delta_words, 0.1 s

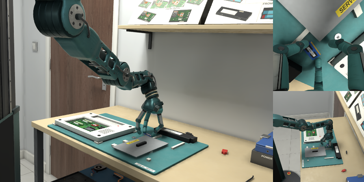R 65 388 1158, -19 97 -14, -90 -12 41, 54, tips 0 -35 152, 31 18 152, -31 18 152. Base. Camera 416, 1 17 98, 100 -5 0

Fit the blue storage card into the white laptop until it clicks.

R down 2 tipaway 0 close 9t500505500i496498500m504498500 B500500500
